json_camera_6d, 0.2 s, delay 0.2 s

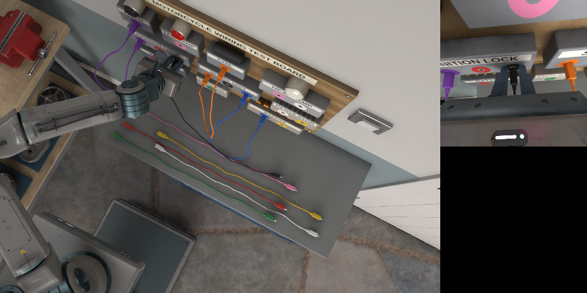R -121 -225 1146, 35 -53 78, 88 46 -8, 18. Base. Camera 1335, 0 -16 -99
{"arm": {"position": [-0.121, -0.225, 1.146], "rotation": [0.316, -0.715, -0.624, 0.883, 0.462, -0.082], "gripper": 0.018}, "base": [0.000, 0.000, 0.000]}

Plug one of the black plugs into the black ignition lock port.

{"arm": {"position": [-0.136, -0.199, 1.143], "rotation": [0.316, -0.711, -0.628, 0.883, 0.463, -0.081], "gripper": 0.018}, "base": [0.000, 0.000, 0.000]}
